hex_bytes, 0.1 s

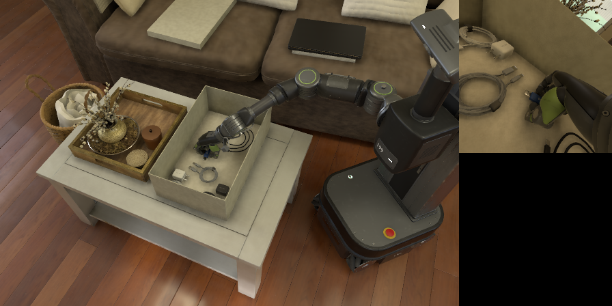R -133 1175 861, -6 99 -16, -93 1 37, 17, tips 18 28 97, 21 71 98, 6 50 63, -12 46 58, -26 43 52. Camera 1176, -3 80 60, 100 4 0

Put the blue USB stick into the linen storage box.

800800800800800800C918008008007F87F080880080B80E8007F280D7FF80C7FC
